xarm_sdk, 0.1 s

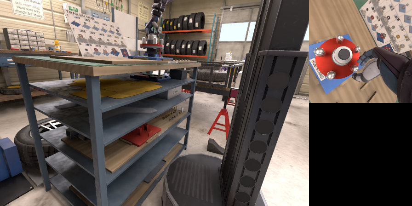R 445 -222 1006, -37 -6 -93, 92 14 -37, 32, tips 13 17 105, 20 61 105, 5 62 105, -9 34 56, -18 33 50. Base. Camera 126 707 891, 29 -91 -30, -95 -32 5
arm.set_servo_cartesian([445.0, -222.1, 1006.2, -158.1, 0.2, 98.5])
arm.set_gripper_position(337)
arm.move_thumb(12.9, 16.8, 104.6)
arm.move_index(19.9, 61.1, 105.1)
arm.move_middle(4.9, 61.5, 105.4)
arm.move_ring(-8.6, 33.7, 55.7)
arm.move_little(-18.1, 33.0, 50.1)
base.move(0.0, 0.0, 0.0)

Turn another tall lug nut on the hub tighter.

arm.set_servo_cartesian([442.4, -221.1, 987.7, -158.2, -0.5, 95.2])
arm.set_gripper_position(334)
arm.move_thumb(12.8, 16.9, 104.6)
arm.move_index(20.1, 61.9, 104.9)
arm.move_middle(4.7, 61.0, 104.9)
arm.move_ring(-8.7, 33.6, 55.2)
arm.move_little(-17.9, 33.0, 50.3)
base.move(-0.1, 0.1, 0.0)
